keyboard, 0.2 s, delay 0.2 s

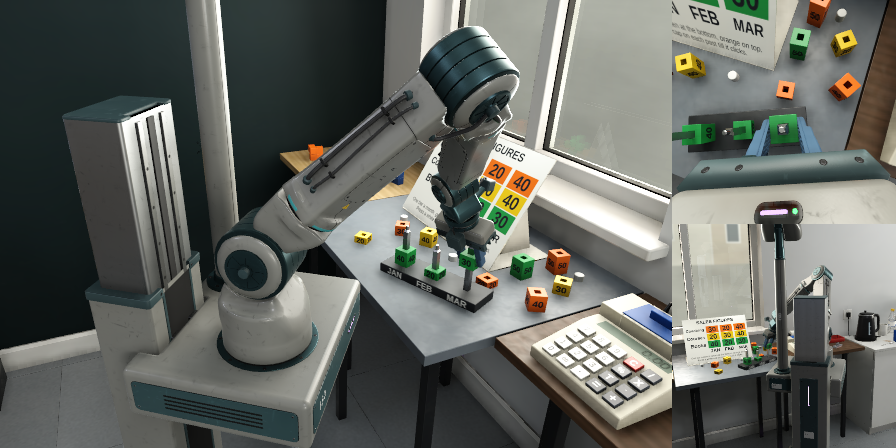R 290 549 987, 31 88 35, 72 2 -69, 35. Base. Camera 1414, 0 43 90, 100 0 0

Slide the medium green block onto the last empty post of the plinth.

> f19 s1 x35
